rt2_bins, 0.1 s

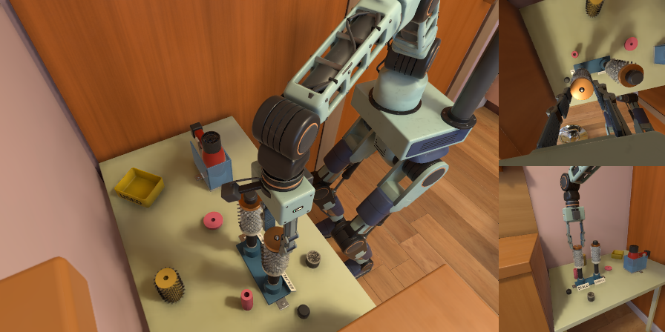R 541 323 1032, 0 0 -100, 15 -99 0, 50. Camera 687 610 1606, -20 -62 -76, -94 33 -2

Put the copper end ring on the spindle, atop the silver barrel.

0 128 128 126 128 128 128 179
